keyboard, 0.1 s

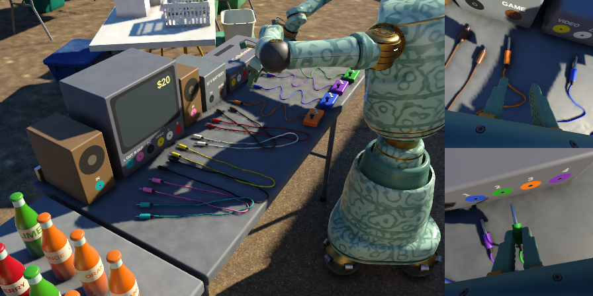R 217 737 1699, -32 93 20, 54 0 84, 11. L 86 704 1403, -30 93 21, 53 -2 85, 32. Base. Camera 804, -3 59 81, 100 4 0

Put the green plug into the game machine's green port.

R> a4 f4 x11 L> d8 f7 w19
